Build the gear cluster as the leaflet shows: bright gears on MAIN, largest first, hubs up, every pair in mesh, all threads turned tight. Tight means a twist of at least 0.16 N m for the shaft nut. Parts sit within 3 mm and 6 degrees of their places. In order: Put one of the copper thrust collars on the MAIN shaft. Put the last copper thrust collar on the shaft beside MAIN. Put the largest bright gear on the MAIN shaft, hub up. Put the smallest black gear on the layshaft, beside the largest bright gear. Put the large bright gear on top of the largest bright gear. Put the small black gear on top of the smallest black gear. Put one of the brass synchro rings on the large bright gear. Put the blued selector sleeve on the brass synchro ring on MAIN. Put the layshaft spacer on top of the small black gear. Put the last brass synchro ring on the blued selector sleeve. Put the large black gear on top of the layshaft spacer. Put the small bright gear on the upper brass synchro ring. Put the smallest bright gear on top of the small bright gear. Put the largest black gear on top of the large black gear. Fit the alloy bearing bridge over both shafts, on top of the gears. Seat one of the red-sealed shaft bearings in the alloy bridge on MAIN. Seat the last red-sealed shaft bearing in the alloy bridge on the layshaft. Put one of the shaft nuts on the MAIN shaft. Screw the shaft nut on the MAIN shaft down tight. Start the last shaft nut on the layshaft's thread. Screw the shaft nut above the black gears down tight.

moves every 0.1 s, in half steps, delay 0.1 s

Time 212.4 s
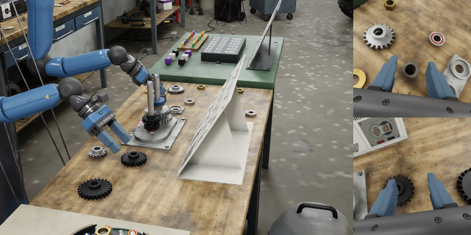C525 R458661556567568470460500408054e341638579 L485669685571568517524500403052e365637684

L504518501
L500514500500500500460
L500506500500500500460
L500502500500500500460
hold
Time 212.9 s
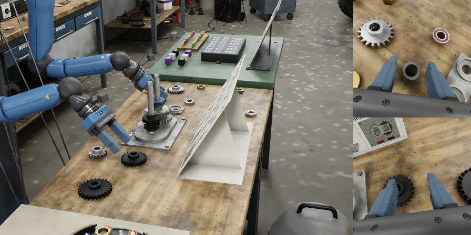C525 R458661556567568470460500408054e341638579 L486673685571568517524500403052e365637684

hold
L500500500500500500462
hold
hold
L500496500
L499478498
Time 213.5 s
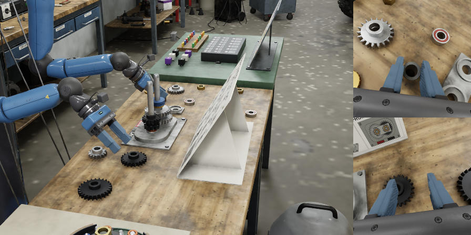C525 R458661556567568470460500408054e341638579 L486673685571568517524500403031e365637684

L497456490500502500500
L490438465
L482426437
L478424415
L475426405
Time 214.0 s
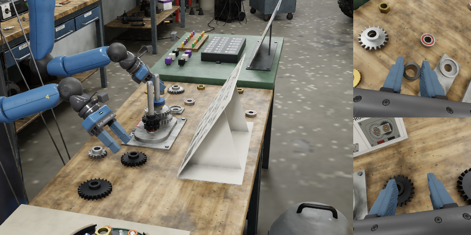C525 R458661556567568470460500408054e341638579 L484660678571568517523500403031e366637686

L473426399500502500500
L475428397
L477428398498504501500
L477426398498504501500
L479424398500504500500
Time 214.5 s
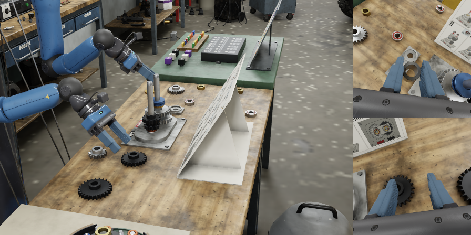C525 R458661556567568470460500408054e341638579 L476638648572568515521500402031e383639681

L483424397500506500500
L491428395500506500500
L500434392500508500500
L511450393500508500500
L519470401498508501500
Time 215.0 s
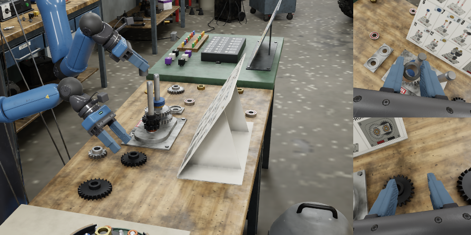C525 R458661556567568470460500408054e341638579 L474621623573568512516500401031e396636663

L522490425
L517502451500504500500
L510502476
hold
hold
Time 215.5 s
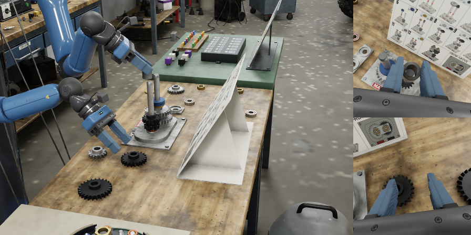C525 R459661556567568470460500408054e341638579 L478618605573568509512500401031e403630650

hold
hold
hold
L506504498
L510510499
L508514500
